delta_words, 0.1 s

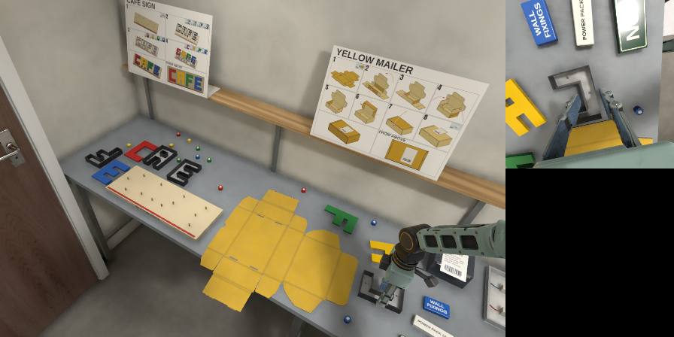R 455 934 494, 1 100 -1, -42 -1 -91, 45. Base. Camera 1760, 3 66 75, 100 -5 0

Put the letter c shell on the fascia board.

R down 10 tipaway 0
